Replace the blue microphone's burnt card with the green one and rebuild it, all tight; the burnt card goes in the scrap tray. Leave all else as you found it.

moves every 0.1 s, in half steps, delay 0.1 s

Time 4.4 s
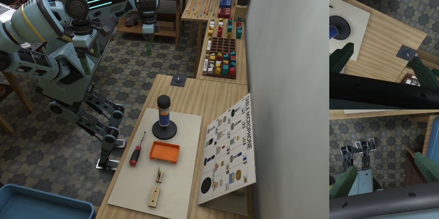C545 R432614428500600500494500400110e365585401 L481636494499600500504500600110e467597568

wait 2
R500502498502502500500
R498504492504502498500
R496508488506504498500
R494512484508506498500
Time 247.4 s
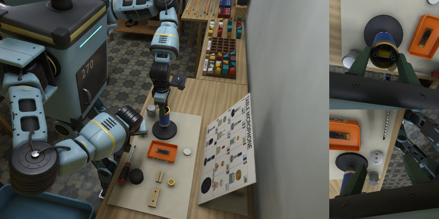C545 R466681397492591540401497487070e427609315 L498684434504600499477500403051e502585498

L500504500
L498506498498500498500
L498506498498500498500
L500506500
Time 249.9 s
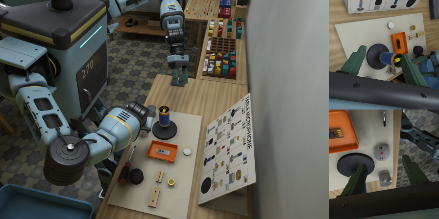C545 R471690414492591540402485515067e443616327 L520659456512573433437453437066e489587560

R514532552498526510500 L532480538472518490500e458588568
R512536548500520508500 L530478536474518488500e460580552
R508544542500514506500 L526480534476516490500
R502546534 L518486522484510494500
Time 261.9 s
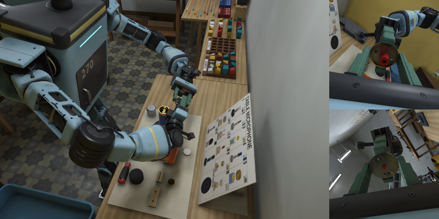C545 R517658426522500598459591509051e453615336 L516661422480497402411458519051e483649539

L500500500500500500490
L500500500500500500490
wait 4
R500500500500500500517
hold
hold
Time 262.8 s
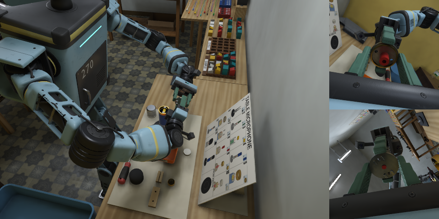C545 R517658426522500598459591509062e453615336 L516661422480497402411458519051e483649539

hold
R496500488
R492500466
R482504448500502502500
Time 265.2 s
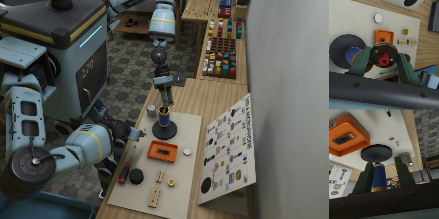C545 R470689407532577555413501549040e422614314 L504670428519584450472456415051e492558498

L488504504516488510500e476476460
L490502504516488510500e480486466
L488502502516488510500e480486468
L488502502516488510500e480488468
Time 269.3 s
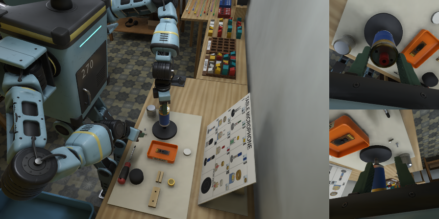C545 R470689407533577555413502549040e423613314 L498682434501600501514501401051e499578495

L500500500500500500513
hold
hold
hold
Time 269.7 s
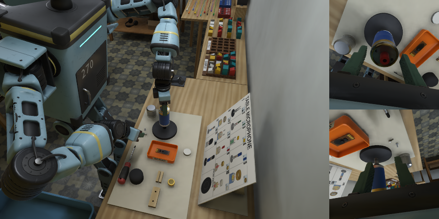C545 R470689407533577555413502549040e423613314 L498682434501600501514501401064e499578495

L500494500
L500474500
L502456502500500500466
L508452504498504498500
L514458508490510492500
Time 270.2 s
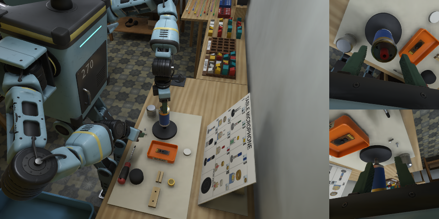C545 R470689407533577555413502549040e423613314 L498675435501600501514500401053e499574498

L522468508472522484500
R500500502496494498486 L528478508458532476500e506492590
R496504508488474494500e522490508 L530482510452538474500e512524614
R494506512480454490500e540480514 L532482512452538472500e508540622
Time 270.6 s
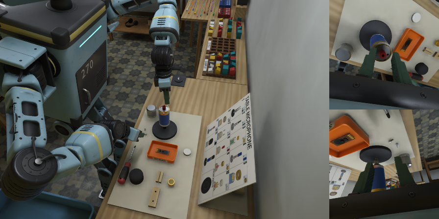C545 R470689407532577555412503548039e423613314 L503669436511598481498481402030e499571510

R494506512478446486500e546480518 L534482512452538472500
R492508512476444486500e548478522 L530482512452538472500
R494508510476444488500e546486524 L528480514452538472500
R496506510476446488500e546486526 L530478518452538472500
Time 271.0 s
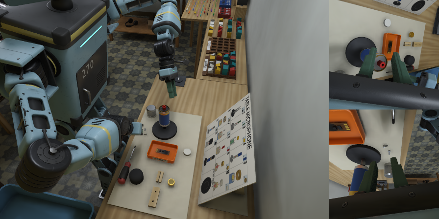C545 R468691410518585550402518505026e435608320 L510665439518577439460449424030e498584541

R492508512476446488500e542494526 L528484520452538472500
R494506510476444486500e542494530 L528480520450538472500
R496506510476444486500 L526480520452538472500
R496508508476446486500 L524482522452538472500
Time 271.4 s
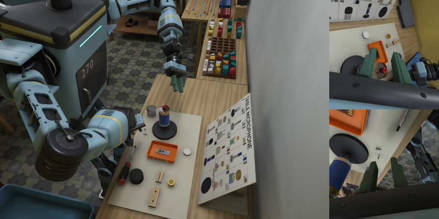C545 R467693412509591541409525466026e442607324 L515661442511550414433440456030e494594554

R498506508476446486500 L524478522452538472500
R498506508476446488500e540496540 L520482524454538474500
R498506510476446488500 L518482524456536476500
R498506510476446488500 L514484520462528480500
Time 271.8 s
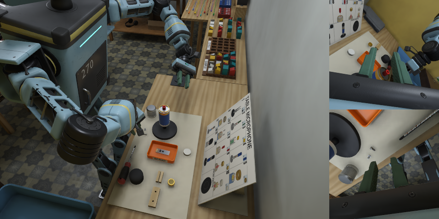C545 R466694414505597525439522424026e454604335 L521656448488513402413450504030e493608555

R500506508476444486500 L506492510478516490500
R502504508476444486500 L502496502
R500504510476446486500
R502506512478450488500e528506546
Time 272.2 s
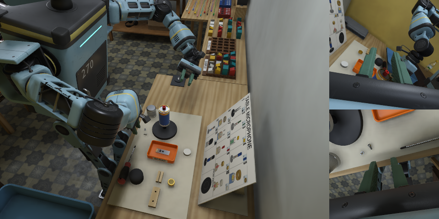C545 R466696416508599511473513405026e461601344 L522655449478500402412458520030e493612553

R502510520484464494500e522518540
R506514532490480500500
R512522548494494508500 L500500500
R514530560498506514500
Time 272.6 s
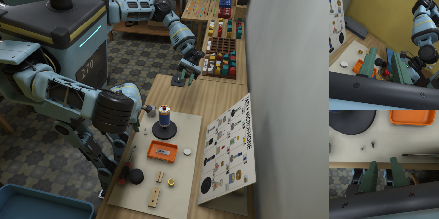C545 R467698422510599501502500400026e469604358 L522655449478500402412458520030e493612553

R516532560500510516500
R516532548500508512500
R516532530502504506500
R512528514
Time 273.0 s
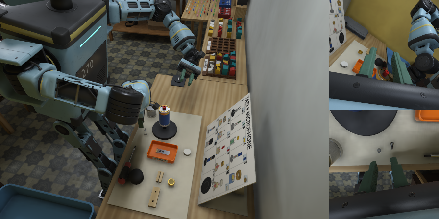C545 R470706434500600500496500400026e471611369 L522655449478500402412458520030e493612553

R506516504
hold
hold
R504512498498500500495
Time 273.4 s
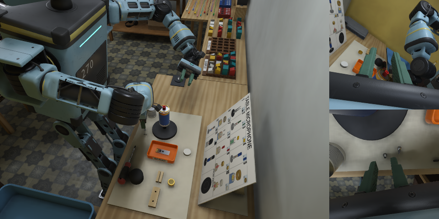C545 R471709435500600500496500400026e471613369 L522655449478500402412458520030e493612553

R508524496
R506524496500500500495
R504520496
R502516498
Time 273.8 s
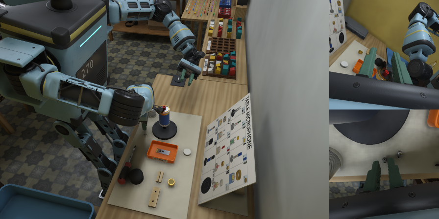C545 R472712434500600500496500400016e471615370 L522655449478500402412458520030e493612553

R500512500
hold
hold
R500500500500500500495
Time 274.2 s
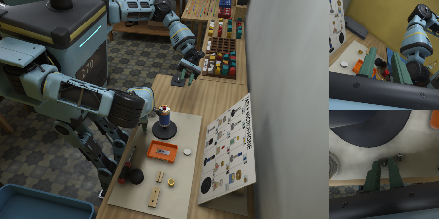C545 R473715434500600500496500400016e471617370 L522655449478500402412458520030e493612553

hold
R500500500500500500497
hold
R500500500500500500497
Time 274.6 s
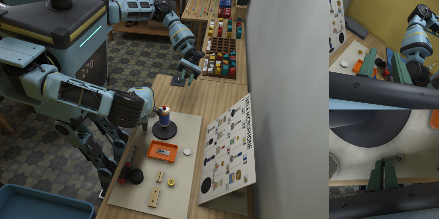C545 R473715434500600500496500400005e471617370 L522655449478500402412458520030e493612553

hold
hold
hold
R498478500 L500500500500500500496
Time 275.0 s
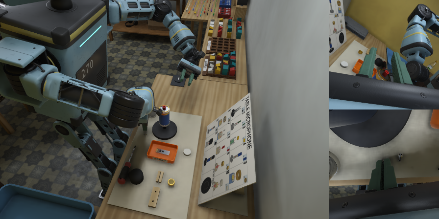C545 R473715434500600500496500400003e471617370 L522655449478500402412458520030e493612553

R496456496500500498504
R494444482500492490500
R490440466502484480500
R488438446502474470500
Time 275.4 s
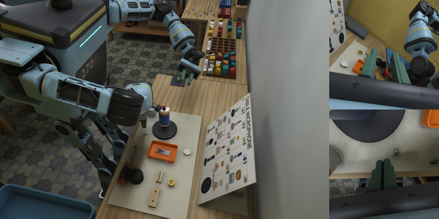C545 R472705431506600500500500400003e471608364 L522655449478500402412458520026e493612553

R488440432504470464500
R492452444508486472500
R498466464512508488500e464496430
R502478478518534506500e458520430
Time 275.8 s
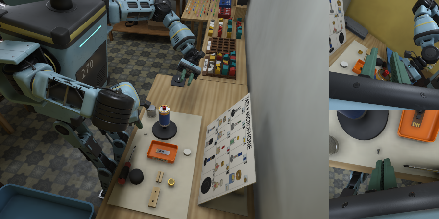C545 R469694419527596507514504401003e464601348 L522655449478500402412458520026e493612553

R500486484526554516500e452524432
R502488488532564520500e452518440
R502488490532566522500
R502488490532566524500
